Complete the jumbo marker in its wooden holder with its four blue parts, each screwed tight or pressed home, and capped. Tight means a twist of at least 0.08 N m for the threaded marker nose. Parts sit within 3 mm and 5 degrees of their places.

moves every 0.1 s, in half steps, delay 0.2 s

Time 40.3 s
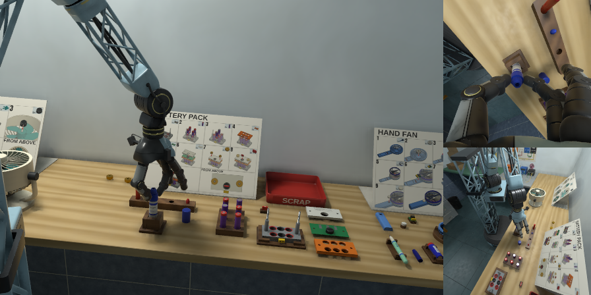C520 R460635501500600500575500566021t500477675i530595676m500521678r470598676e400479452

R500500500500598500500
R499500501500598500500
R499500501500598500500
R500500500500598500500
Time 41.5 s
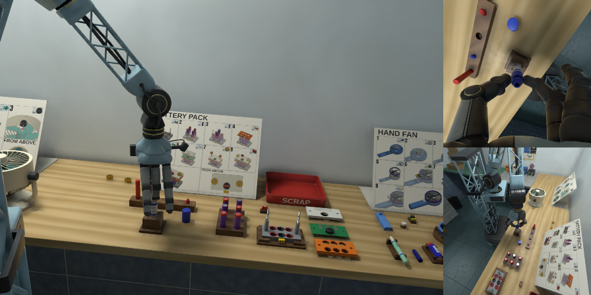C520 R460635501500600500514500401021t500477675i530595676m500521678r470598676e386483467

R500500500500602500500
R500500500499588501500
R500500500500568500500
R500500500500538500500
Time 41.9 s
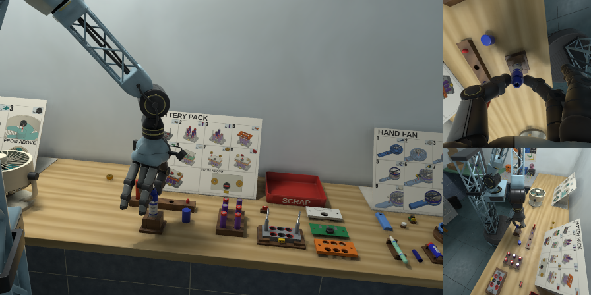C520 R460635501500600500444500417021t500477675i530595676m500521678r470598676e380487474

R500500500500514500500
hold
hold
Rt500510497m500482494
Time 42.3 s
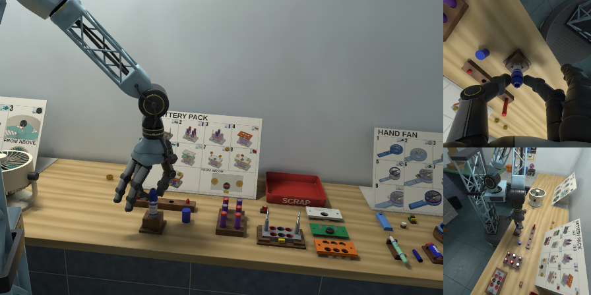C520 R460635501499600500426500433021t500477675i530595676m500521678r470598676e378488477

Rt500504499m500492498
Rt500499500m500500501
Rm500501500
R500502500500498500500
R500502500500494500500t500499499m500500499
R500500500500472500500t500498500m500502500
R500500500500446500500t500494500i500507497m500506500r500506497e523484472
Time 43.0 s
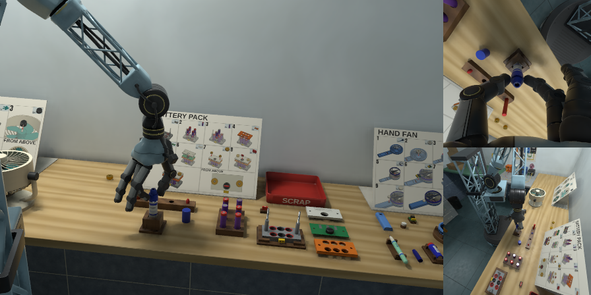C520 R460635501499600500427500432025t500475675i530595676m500523678r470598676e378488476

R499500499501422499500t500493501i500518490m500507500r500515491
R501498499501408499500t500496501i500520488m500504500r500516490
R500498500500400500500i500518488r500515490
R500498500500398500500t500499500i500513490r500513490
